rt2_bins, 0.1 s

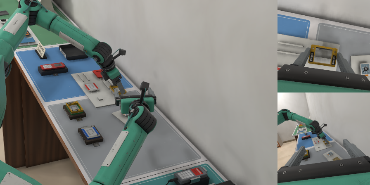R 604 113 262, -7 100 -7, 100 7 5, 110. L 581 523 56, 42 17 -89, 38 -92 0, 77. Base. Camera 453 -1234 1021, 11 87 -49, 99 -8 8

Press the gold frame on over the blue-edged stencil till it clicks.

0 128 128 128 128 128 128 0 127 124 132 128 128 128 101 128 128 128
